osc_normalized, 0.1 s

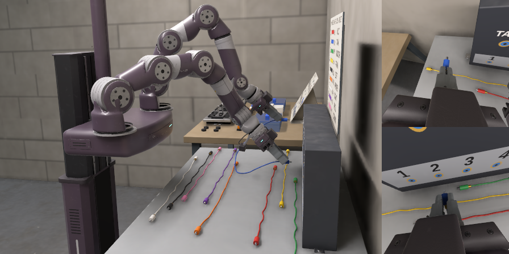R 545 179 67, 70 -1 -72, -1 -100 1, 12. L 513 359 190, 67 34 -67, 11 -93 -35, 2. Base. Camera 595 -1280 510, -26 94 -21, 97 26 -3

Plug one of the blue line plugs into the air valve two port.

[0.000, 0.000, 0.000, 0.000, 0.000, 0.000, 1.00, -0.002, 0.048, -0.073, -0.052, -0.015, 0.094, 1.00, 0.000, 0.000, 0.000]
